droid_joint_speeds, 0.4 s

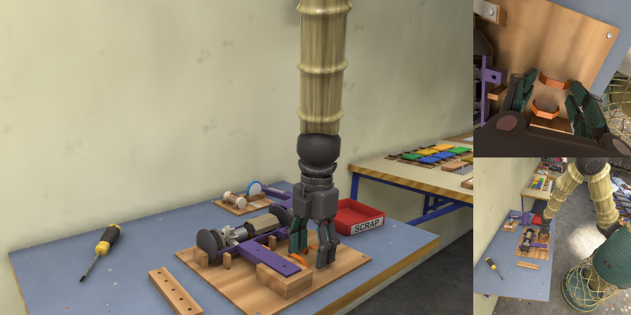R joints 141 4 -34 133 57 -21 34, 467 -466 25, 0 -1 -100, -88 47 0, 63. Torso joints 591. Base. Camera 344 240 411, 38 -89 -25, -92 -39 1

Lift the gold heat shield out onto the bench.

[0.03, -0.07, -0.04, 0.01, -0.04, -0.08, 0.04, 0.43, 0.000, 0.000, 0.000, 0.000]
